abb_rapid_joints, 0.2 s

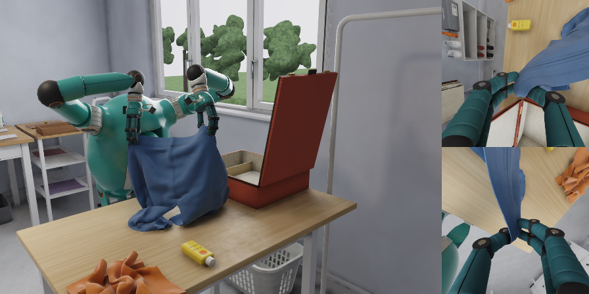R joints 129 73 -71 127 -69 104 -49, 379 -182 306, 19 -19 -97, 65 -71 26, 0, tips 0 -3 145, 12 10 146, -12 9 147. L joints 126 43 -69 81 -97 86 -110, 609 2 349, 49 -12 -87, -87 -7 -48, 0, tips 0 10 145, 12 -2 145, -12 -2 146. Torso joints 425. Base. Camera 1625 -822 624, -73 63 -25, 65 76 -1
T_ROB_R: MoveAbsJ [129.2,72.9,-70.8,127.1,-69.1,103.5,-49.1], vmax, fine, tool0;
T_ROB_R: g_MoveTo 0.0;
T_ROB_R: Set_thumb [0.0,-2.7,145.1];
T_ROB_R: Set_index [11.5,10.4,145.9];
T_ROB_R: Set_middle [-11.5,9.5,146.9];
T_ROB_L: MoveAbsJ [125.6,43.0,-68.7,81.4,-96.7,86.4,-110.5], vmax, fine, tool0;
T_ROB_L: g_MoveTo 0.0;
T_ROB_L: Set_thumb [0.0,10.5,144.7];
T_ROB_L: Set_index [11.5,-2.0,145.3];
T_ROB_L: Set_middle [-11.5,-2.2,145.8];
Set_torso [424.8];
Set_base [0.0,0.0,0.0];

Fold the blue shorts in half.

T_ROB_R: MoveAbsJ [128.9,79.4,-67.8,127.3,-70.0,106.0,-62.1], vmax, fine, tool0;
T_ROB_R: Set_thumb [0.0,24.0,127.4];
T_ROB_R: Set_index [11.5,-10.6,135.7];
T_ROB_R: Set_middle [-11.5,-14.3,134.6];
T_ROB_L: MoveAbsJ [127.4,43.0,-68.5,82.6,-95.8,88.8,-109.9], vmax, fine, tool0;
T_ROB_L: Set_thumb [0.0,-15.4,129.4];
T_ROB_L: Set_index [11.5,17.7,134.2];
T_ROB_L: Set_middle [-11.5,18.2,134.1];
Set_base [0.0,0.1,0.0];
